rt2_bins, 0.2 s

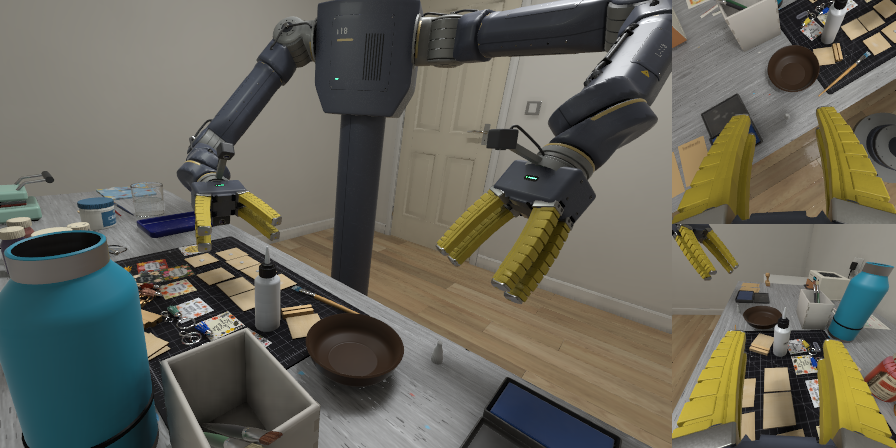R 685 -13 115, 59 78 -23, 80 -60 0, 91. L 700 333 130, 39 -49 -78, -79 -61 -1, 79. Camera 1108 275 301, -91 -28 -31, -32 95 6

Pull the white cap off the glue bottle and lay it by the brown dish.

0 124 123 133 128 128 128 45 125 131 134 128 128 128 65
